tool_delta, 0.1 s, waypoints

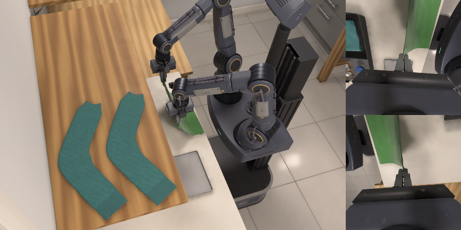R -5 1308 1123, 2 100 -7, -95 0 -30, 2. L 66 1305 889, 0 100 3, 95 -1 31, 2. Base. Camera 1466, 3 82 57, 100 -3 0

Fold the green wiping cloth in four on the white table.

R496532531499500500498 L501468532500500500498 B500500500
